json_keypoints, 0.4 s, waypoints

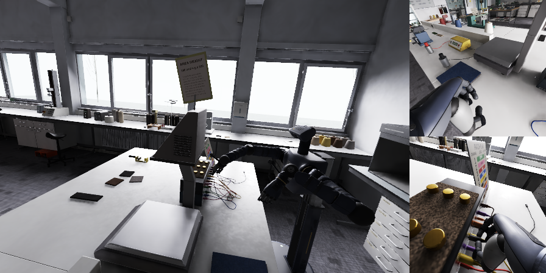R 694 -78 125, 43 -3 -90, -22 -97 -7, 0, tips 15 36 105, 18 57 108, 6 45 63, -10 43 56, -22 42 51. L 456 362 224, 31 -37 -88, -64 -76 10, 7, tips 18 -31 106, 18 -63 108, 7 -44 74, -10 -40 66, -22 -39 59. Base. Camera 804 1182 761, -2 -97 -25, -100 1 7
{"right": {"points": [642.2, -74.0, 232.7, 696.4, -68.0, 125.3, 691.9, -87.8, 123.8], "thumb": [15.1, 36.1, 105.4], "index": [18.4, 57.4, 108.1], "middle": [6.4, 45.4, 62.7], "ring": [-10.1, 42.8, 56.2], "little": [-21.7, 41.5, 51.2]}, "left": {"points": [418.9, 406.5, 329.1, 447.2, 351.8, 225.2, 464.4, 372.4, 222.5], "thumb": [17.7, -31.3, 106.1], "index": [17.7, -62.9, 107.7], "middle": [6.6, -43.8, 73.9], "ring": [-9.8, -40.3, 66.1], "little": [-21.7, -39.2, 59.2]}, "base": [0.0, 0.0, 0.000]}

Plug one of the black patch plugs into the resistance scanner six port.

{"right": {"points": [655.3, -77.9, 230.9, 709.8, -72.1, 123.7, 705.4, -91.5, 122.3], "thumb": [20.8, 56.6, 92.7], "index": [23.0, 37.2, 94.0], "middle": [6.4, 45.4, 62.6], "ring": [-10.2, 42.9, 55.8], "little": [-21.9, 41.5, 51.5]}, "left": {"points": [422.2, 406.1, 327.8, 450.2, 351.5, 223.8, 467.4, 372.1, 221.1], "thumb": [17.0, -31.0, 106.4], "index": [17.7, -62.6, 107.7], "middle": [6.6, -43.1, 74.1], "ring": [-9.8, -40.3, 66.0], "little": [-21.5, -39.1, 59.1]}}
